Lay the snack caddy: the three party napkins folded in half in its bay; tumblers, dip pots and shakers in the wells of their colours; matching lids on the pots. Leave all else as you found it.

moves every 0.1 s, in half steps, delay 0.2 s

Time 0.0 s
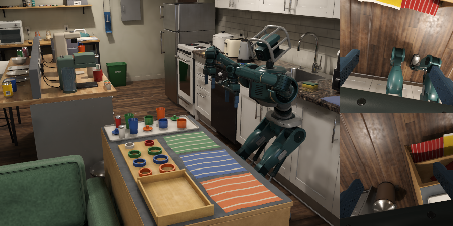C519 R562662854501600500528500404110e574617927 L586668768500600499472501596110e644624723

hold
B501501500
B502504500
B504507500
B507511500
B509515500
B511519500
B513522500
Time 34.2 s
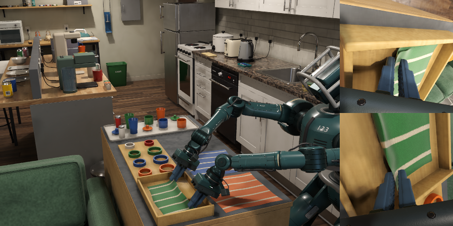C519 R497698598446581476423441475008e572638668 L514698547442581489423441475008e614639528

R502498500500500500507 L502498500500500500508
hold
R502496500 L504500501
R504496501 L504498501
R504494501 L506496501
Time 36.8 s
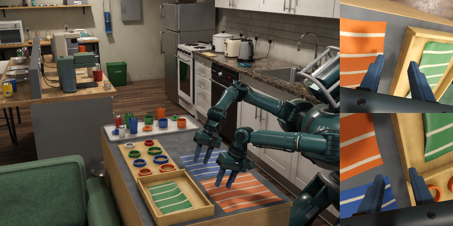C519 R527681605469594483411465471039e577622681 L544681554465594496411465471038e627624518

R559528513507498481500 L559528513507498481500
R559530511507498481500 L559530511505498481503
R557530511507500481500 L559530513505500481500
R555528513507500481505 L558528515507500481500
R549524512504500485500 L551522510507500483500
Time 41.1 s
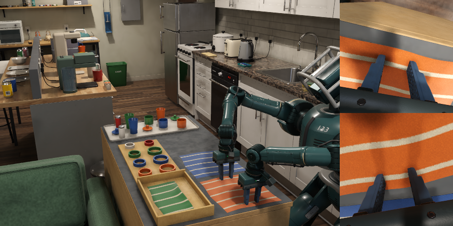C519 R557704612503600494405501468037e575630684 L574704561497600506405499468036e630630511

R496506499498500502494 L500506500502500498496
hold
hold
hold
R496506499500500502496 L500506500500500500495
hold
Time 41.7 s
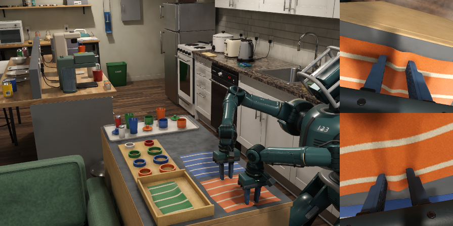C519 R557704612503600493405500468031e575630685 L574704561497600507405500468032e630631511

hold
hold
R496506499500500500494 L500506498500500498495
hold
hold
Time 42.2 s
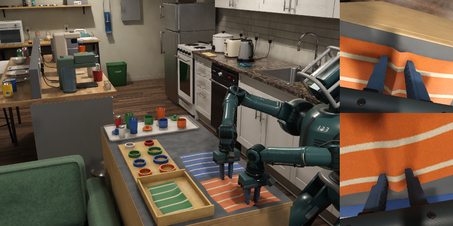C519 R557704612503600494405500468024e575630685 L574704561497600506405499468023e631630511

hold
R496506499500500502495 L500506500500500500495
hold
hold
hold
R498506500500500500494 L500506500500500498494
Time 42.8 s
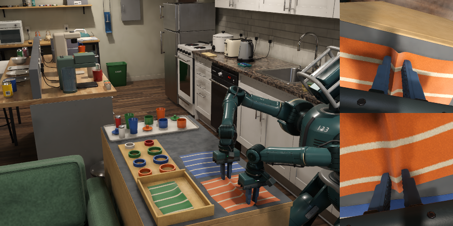C519 R557704612502600494405500468018e575630684 L574704561497600506405499468018e631630511

hold
hold
hold
R496506499498500502495 L502506500500500500495
hold
R498506502500500500503 L502506498500500498503
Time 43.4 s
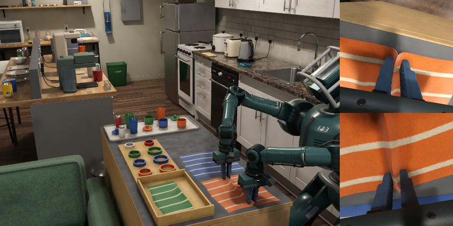C519 R557704612503600494405501468013e575630684 L574703561497600506405499468013e630630511

hold
R498506502500500500495 L500506500500500498495
hold
hold
L500506498
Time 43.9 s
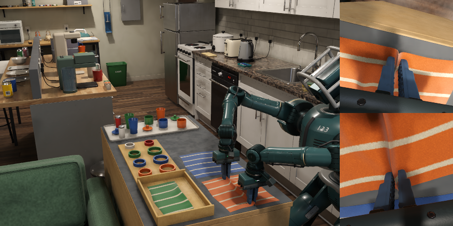C519 R557704612502600493405500468006e575630685 L574704561497600507405500468006e630631511

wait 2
R498498500 L500498498
R498488500 L500490498
R500474500 L500476500
R500464500 L500464500
R500456500e510474502 L500454500
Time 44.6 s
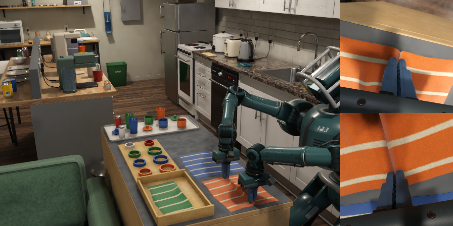C519 R557702612502600493405500468002e575629685 L574702561498600507405500468002e631630511

R500448500 L500448500
R502444502 L500444500
R500444500 L500446500
R498444500 L500446500e509472507
R496446499500500502500 L496446499498500502500
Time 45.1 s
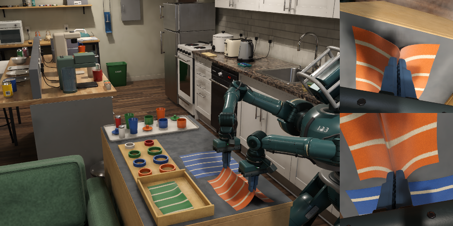C519 R557688612502600493405500468002e578623686 L574688561497600507405500468002e633625511

R490448498499500508500 L488448498497500506500
R485450496496502512500 L483450495496502512500
R479450495496502514500 L475450494496502515500
R473450494496500515500 L471452493495500517500
R471452493493500517500 L469454493493500517500
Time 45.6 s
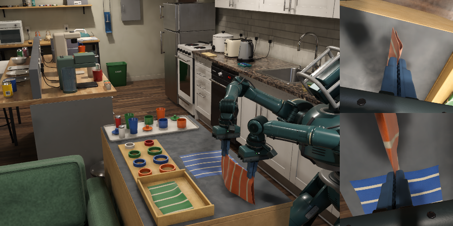C519 R554674611496600491405493469002e580618686 L571674560491600505405493469002e635619513

R471454493493502519500 L469454493493502517500
R465458492493502519500e512480500 L463458492493502517500
R461466490495500517500 L459468489495500519500
R453480491495500517500 L451482488495500519500
R445490489495500519500 L445492487493500519500
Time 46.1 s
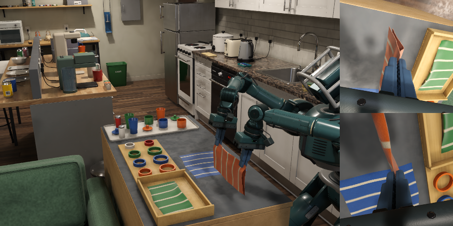C519 R545661609480597486408476470002e583613686 L562661558476597499407476470002e636614516

R441496487495500519500 L441498487493500519500e486498514
R442498485493500519500 L441498487495500519500
R441496487493500519500 L441496487495500519500
R441496487493500519500 L441498487495500519500
R441496487493500519500 L441498487495500519500
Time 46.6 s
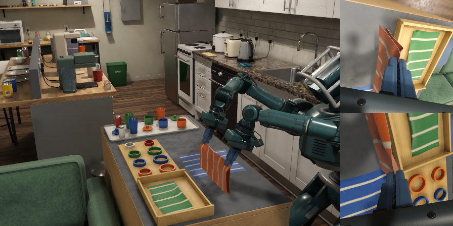C519 R530659605463591481413459472002e582613684 L547659554459591494413459472002e633614519

R441496487495500519500 L441498487493500519500
R441496487495500519500 L441496487493498519500
R443498487493500519500 L443496487495498519500
R444498485493500519500 L443500487495500517500
R444500485495500519500 L444502485495500517500
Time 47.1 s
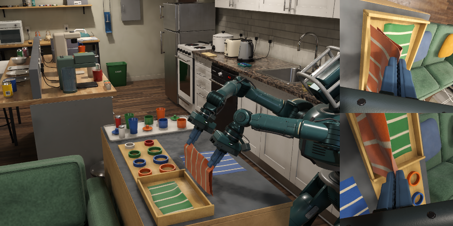C519 R514658602448582476422443475002e580616680 L530658551444582489422443475002e628617522

R444502485495500519500e495510479 L444504485495500519500
R444504485493500517500 L444504485493500519500
R446504483493500517500 L444504485493500517500
R446504483493500517500 L444506483495500517500
R446504483495500519500 L444506483495500517500e480516521
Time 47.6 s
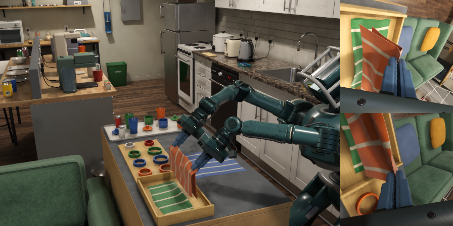C519 R498659598435571472432430478002e578620674 L515659547431571484433429479002e622621526

R444502485495500519500 L444504485495500517500
R446504485495500517500 L448506486495500517500
R450510486496498515500 L450512484495500517500
R459516488496500512500 L457518487496500514500
R467524491497500508500 L467524491497498508500
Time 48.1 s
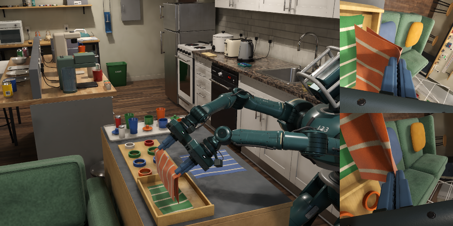C519 R483661594425558469445419482002e576627666 L500661542421558482444419482002e616627532

R475526492497500506500 L477528494
R483528493 L481530495499500504500
R486524496500500502500 L486526496
R488520496 L488520496
R492516499 L492514497
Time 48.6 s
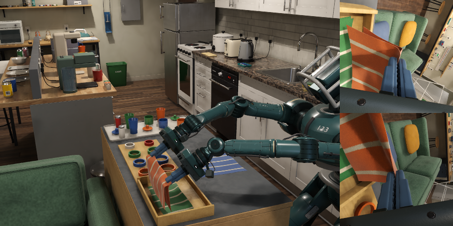C519 R476668591422553467449416484002e574635659 L492668540418553481449415484002e611635538

R494510497 L494510499
R498506498 L496506499
hold
hold
hold
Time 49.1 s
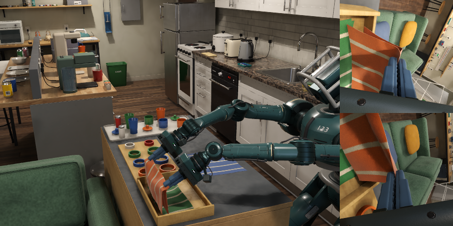C519 R474671591422553467449415484002e574639657 L490671540417553481449415484002e609639540

hold
hold
hold
hold
hold
hold
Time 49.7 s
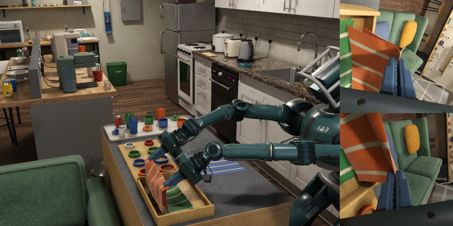C519 R474671591422553467449415484002e574638657 L490671540417553481449415484002e609639540

hold
hold
hold
hold
R500502500 L502504500
R502506500 L504508501
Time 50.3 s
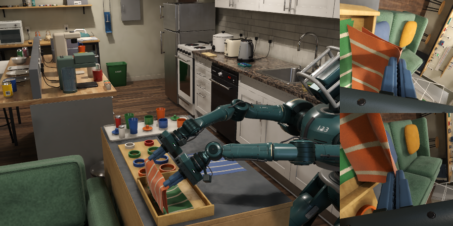C519 R474671591422553467449415484002e574638657 L490671540417553481449415484002e609639540

R506512503 L506510501
R508514503500500498500 L508512503500500498500
R512516504501500496500 L512516504501500496500
R515520506501500496500 L515518504501500496500
R517518507503500496500 L519518505503500496500
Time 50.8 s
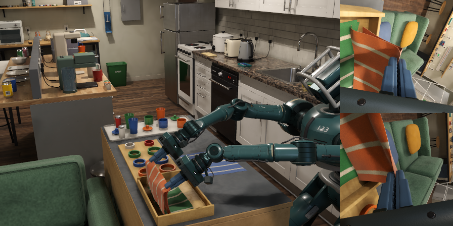C519 R475673591422554467449416484002e574638658 L492673540418554481449416484002e610638538

R519516505503500494500 L521518507503500494500
R519516505501500494500 L519516505501500494500
R519518507501500494500 L519516505501500494500
R519520507503500494500 L519518505
R519520507503500494500 L519518507503500494500
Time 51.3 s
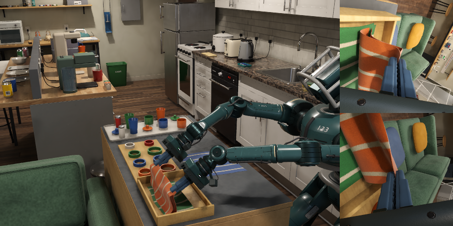C519 R480678593425558468445418482002e573637663 L497678542420558481445418482002e612637534

R519518505501500494500 L517518507503500494500
R517518505501500494500 L517518505501500494500
R517518505 L519518505501500494500
R519520505503500494500 L519518505501500494500
R519518507503500494500 L519518505501500494500
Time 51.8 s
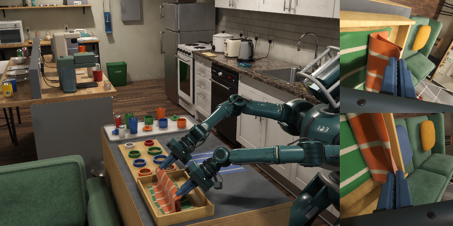C519 R486683595428562469441422481002e573636667 L502683543423562482441422481002e614636531

R517518507501500494500 L517518505503500494500
R517520505501500494500 L517518507503500494500
R517520505501500494500e501494506 L519520507501500494500
R519520505503500496500 L519520505501500496500
R519518505503500496500 L519516505503500496500
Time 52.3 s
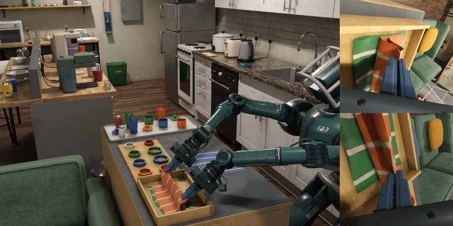C519 R491689596431566470437425480002e573635670 L507688545427566484437425480002e615636528

R519518507503500494500 L519516505501500494500
R519518507501500494500 L519516505501500494500
R519518507501500494500 L519516505501500496500
R519516505 L519516505501500496500
R517514505501500496500 L517514505503500496500
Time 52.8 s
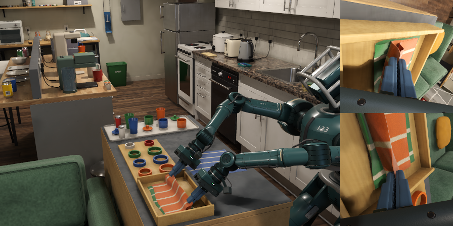C519 R496693598434569471434428479002e573634672 L512693546430569484434428479002e617635526

R514512504501500496500 L514512504503500496500
R510508504 L510510504
R508506503502500498500 L508506503500500498500
hold
L502500500
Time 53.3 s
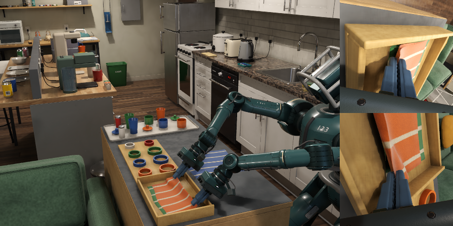C519 R500696599436571472432430478002e573634675 L517697548432571485432430478002e618635524

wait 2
R504500501 L502500500
R506502501 L506502501
R506502501 L506502501
R506502501500500500510 L504500501500500500510
R504500501500500500507 L504500501500500500507
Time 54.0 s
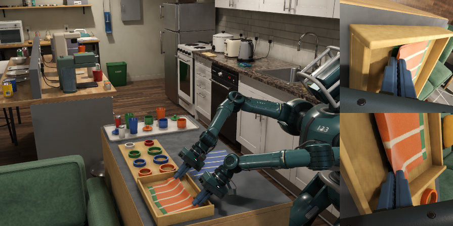C519 R501697599436572472432431478002e573634675 L517697548432572485432430478002e618635524

hold
R500500500
R500500500500500500507 L500500502500500500507
hold
hold
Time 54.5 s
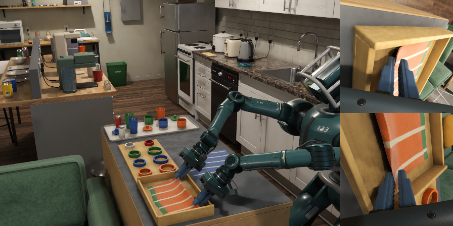C519 R502697599436572472432431478008e573633675 L518697548432572485432430478008e619635523

hold
R500498500500500500503 L502500500500500500503
R502498502 L502498500
R502496502 L502496500
R504496501500500498500 L504494501500500498500
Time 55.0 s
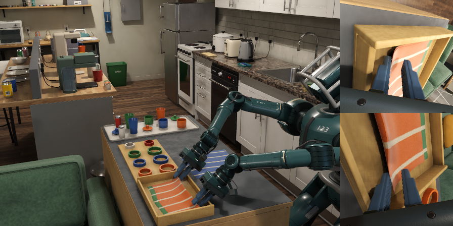C519 R502697599436572472432431478018e573633675 L519697548432572485432430478018e619635523

R506494501501500496500 L504494501501500496500
L502496500
hold
hold
R506494501 L506494503e504488501
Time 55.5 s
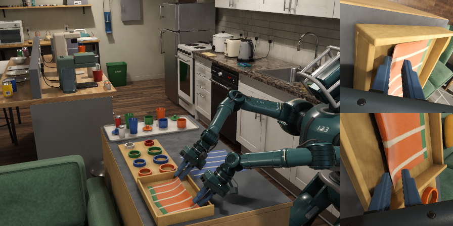C519 R503695600437573472430432478018e573633676 L519696548433573485431432478018e619634523

R512486504500500498500 L514484504500500498500
R519474507 L519474505
R525468508500500498500 L525468508501500496500
R532462513503500494500 L532462513503500494500
R535460522504500490505 L537458520504500490506
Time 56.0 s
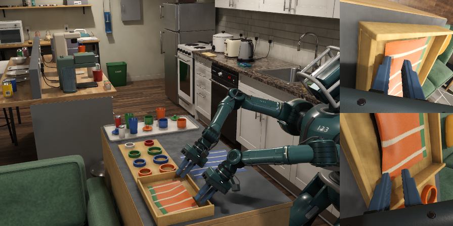C519 R505693600438573473430432477018e574630678 L521693549433573486430432478018e620631522

R537466534504500485500 L537466534504500485500
R535476546505500479506 L535476548505500479509
R532482554508500477500e514482539 L534482556508502477500
R531484558508500475505 L533482558508502475505
R533486560508500473500 L533484558508500475500
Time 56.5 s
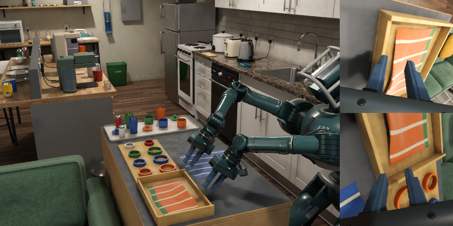C519 R515683608447581475423441475029e577624687 L531683557443581488423442475029e623624522

R531490560508500475503 L531488562508500475503
R527498561507502479500 L527498561507500479500
R521506562507502483500 L523508560505500483500
R516514563506500485500 L517516561504502485500
R516520563504500486504 L514518563504502486504e479504543
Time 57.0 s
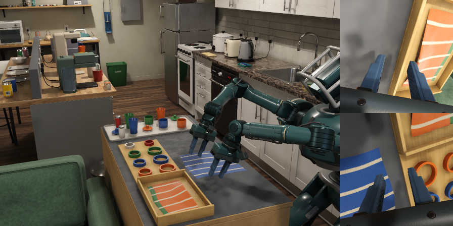C519 R523680624466592481412462472037e581622698 L540680573462592495412462472037e619622530

R514522563504502486500 L514520563504500488500
R514522565504502486500e514508537 L514520565504500488500
R514522563504502486500 L512522563504502486500
R514522563504502486504 L512522563504502486504
R514522565504500488500 L514520563504500488500
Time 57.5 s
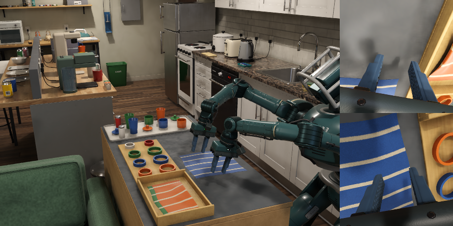C519 R528685642478596485408475471041e585625709 L544685591474596499408475471041e613624542

R516520565504500488500 L514520563504500488500
R516520563506502487500 L514520563504502488500
R514520563506502487504 L514520563504502488504
R514520563504500486500 L514520563506500489500
R514520563504500488500 L514520563504500488500
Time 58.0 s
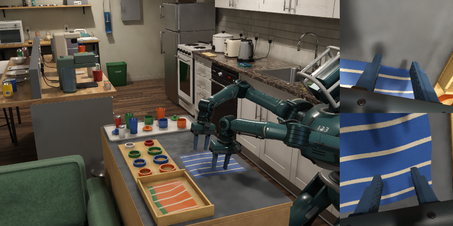C519 R532690659489599489405487471045e589630719 L548690608486599502405487471045e608629555

R512518554504502490500 L512516554504502488500
R511516544504502490500e514504516 L509514544504502490500
R509510532503500492500 L507510532503500494500
R504506523 L506508523503500496500
R502504512500500498500 L502504512
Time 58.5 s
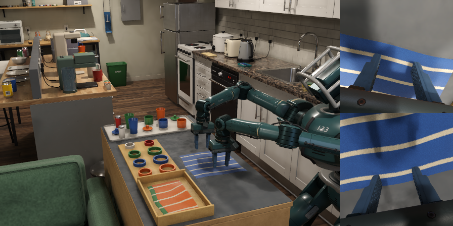C519 R536695675500600493404498472049e593634726 L551695623496600506404498472049e606635568

hold
hold
hold
R500502500 L500502500
R500506500 L500506500
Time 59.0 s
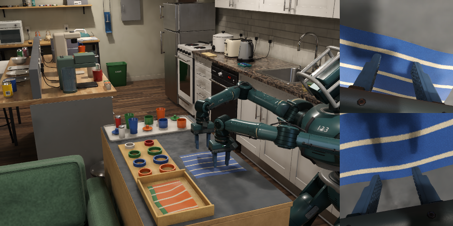C519 R537696678502600493404500471049e594634727 L551696627498600507404500472049e606637571

R500512500 L498512498
R500516498 L496516497
R500518498 L496518497
R500520498 L498518498
R500518498 L498518498
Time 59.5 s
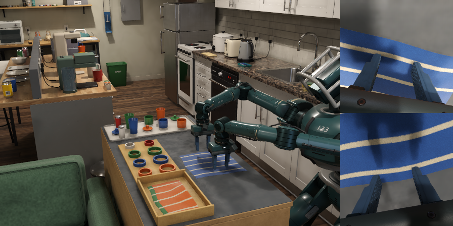C519 R537699677502600493404500472049e594635727 L551699626498600507404500472049e605638571

R498516498 L496516497
R500514500e498514502 L496512497
R500512500e496518501 L498510500
R500508500 L500508500
R500506500 L500508500
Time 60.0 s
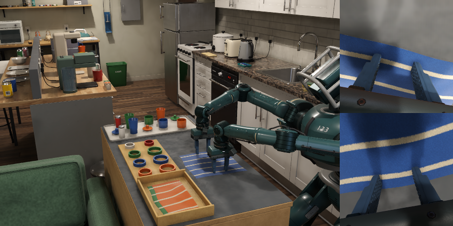C519 R537704677502600493404500472049e593637727 L550703625498600507404500472048e605640570

hold
L500510500
hold
hold
R498506500500500500497 L500508500500500498497
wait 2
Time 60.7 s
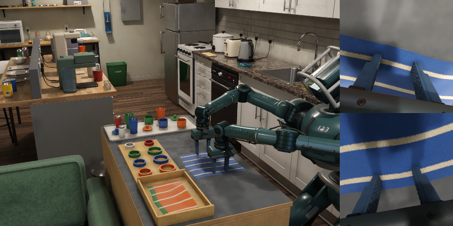C519 R537704677502600494404500472048e593638727 L550703625497600507404499472048e605640570

hold
R498506500498500500493 L502508500500500498494
hold
hold
R498506500500500502500
R498506500500500502496 L502508500501500496495
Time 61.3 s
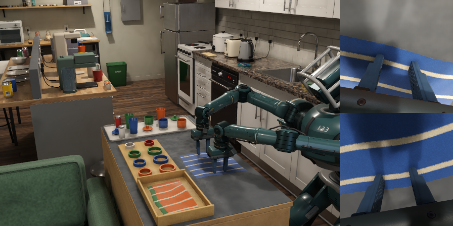C519 R537704677503600493404501472040e593638727 L550703625496600507404498472041e605640570

hold
hold
hold
R496506499500500500495 L504508501500500498495
hold
hold
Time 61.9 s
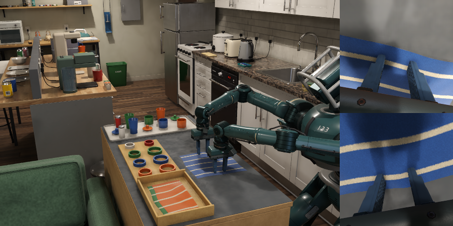C519 R537704677502600494404500472036e593638727 L550703625497600507404499472036e605641570

hold
R498504500498500502495 L502508502498500498495
hold
hold
hold
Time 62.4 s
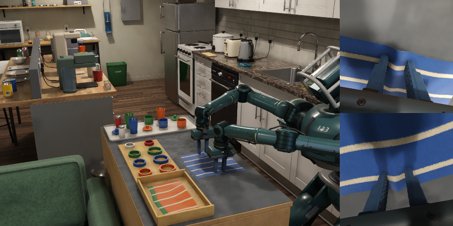C519 R537704677502600493404500472027e593638727 L550703625497600506404499472027e605640571

R498506500500500500495 L504508503502500498494
hold
hold
hold
R498506500500500500495 L502508500500500498496
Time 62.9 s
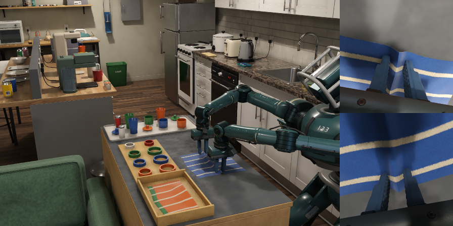C519 R537704677502600494404500472023e593638727 L550703625497600507404499471022e605640570

hold
hold
hold
R498506500500500502494 L502508502500500498493
hold
hold
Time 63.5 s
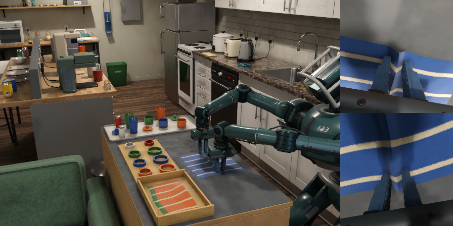C519 R537704677502600494404500472014e593638727 L550703625497600507404499471014e605640570

hold
R498506500498500500495 L502508500500502498496
hold
R498506502500500500503
hold
R500506502500500500495 L502508502500500498495
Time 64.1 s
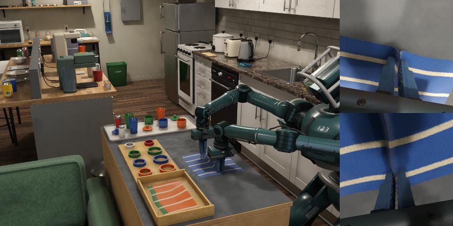C519 R537704677502600493404500472006e593638727 L550703625497600507404499472008e605641570

hold
hold
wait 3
R498498500 L502500502
R498488500 L502492502
R500474500 L500478500
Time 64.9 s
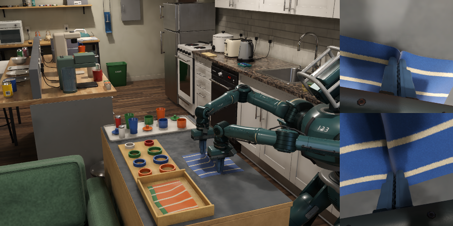C519 R537704677502600493404500472002e593638727 L550703625497600507404499472002e605641571

R502464500 L500464498
R502454500 L500454500
R500448500 L500450500
R500446500 L500448500
R500444500 L500446498
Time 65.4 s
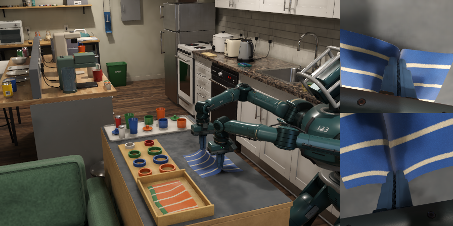C519 R537696677502600493404500472002e594637727 L550696625498600507404500472002e606637571

R500446498e503476494 L500446498
R499446496 L499448496498500502500
R496450487499500504500 L496452487497500504500
R493454479497500508500 L495454481497500508500
R490454472496500512500 L492454472496502510500
